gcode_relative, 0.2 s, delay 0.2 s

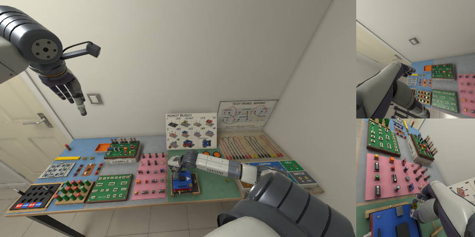R 468 -285 91, -1 0 -100, 96 27 -1, 5, tips 14 32 125, 15 61 126, 7 44 74, -10 40 66, -21 39 59. L 615 -9 588, 0 0 -100, -100 0 0, 96, tips 15 12 123, 21 -106 124, 4 -106 125, -13 -107 122, -28 -104 102. Base. Camera 122 -55 787, 65 -50 -57, -61 -80 0

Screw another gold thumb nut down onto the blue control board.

T1 G91 G1 X-0.5 Y-0.9 Z-0.8 A0.3 B0.3 C-24.2 S0.0
T1 M100 (thumb) 0.5 3.0 -0.3
T1 M100 (index) 1.2 -2.6 -0.9
T1 M100 (ring) 0.0 0.0 -1.1
T1 M100 (little) 1.0 -1.0 -1.0
